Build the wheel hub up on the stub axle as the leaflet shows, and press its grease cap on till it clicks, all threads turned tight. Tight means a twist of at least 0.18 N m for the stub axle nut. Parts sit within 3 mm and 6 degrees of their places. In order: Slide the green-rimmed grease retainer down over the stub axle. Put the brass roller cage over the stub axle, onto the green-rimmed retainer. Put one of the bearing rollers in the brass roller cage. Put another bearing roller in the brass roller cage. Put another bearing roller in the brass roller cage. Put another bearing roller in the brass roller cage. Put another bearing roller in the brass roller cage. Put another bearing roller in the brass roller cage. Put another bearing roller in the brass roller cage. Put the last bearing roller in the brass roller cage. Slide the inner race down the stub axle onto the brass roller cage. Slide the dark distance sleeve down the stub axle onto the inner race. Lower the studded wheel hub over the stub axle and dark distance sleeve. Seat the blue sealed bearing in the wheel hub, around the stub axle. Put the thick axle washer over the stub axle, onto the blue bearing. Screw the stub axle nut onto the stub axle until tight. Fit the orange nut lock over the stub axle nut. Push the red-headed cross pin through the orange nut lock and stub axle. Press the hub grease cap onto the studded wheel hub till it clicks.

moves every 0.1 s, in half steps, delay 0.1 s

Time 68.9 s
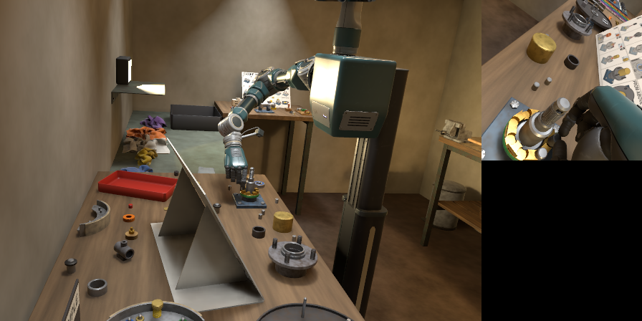C517 R513623576509600498518496402001t518534607i519555609m507545563r490543556l478542551e535540664

hold
R501502497
R502500499
hold
hold
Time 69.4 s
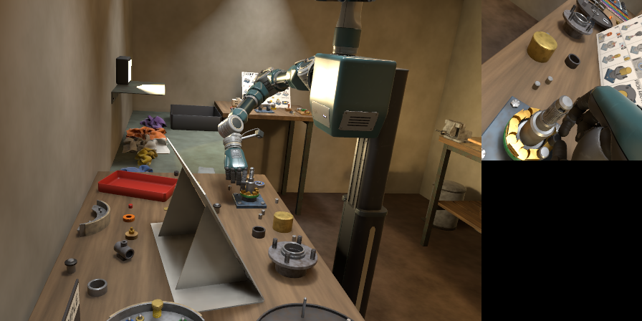C517 R513624576510600498518496402001t518534607i519555609m507545563r490543556l478542551e535540664

R504502498
R502504499t500505497i501495497
R501504497t500502499i500498499
Rt500499500i500501500
Rt500498500i500502500
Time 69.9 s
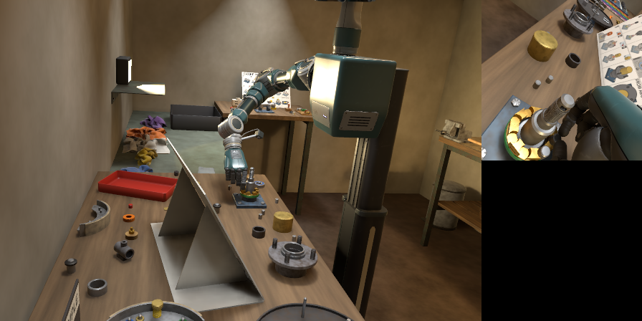C517 R513625576510600498518496402001t517534607i519555609m507545563r490543556l478542551e535541664

Rt500497500i500503500
Rt500495500i499507499m500499504r500498503l500499501
Rt500498500m500499506r500499503l501498505
Rt500501500m500500506r500498506l500499504
R502498499t500501500i500502500m499500506r500500504l500499503
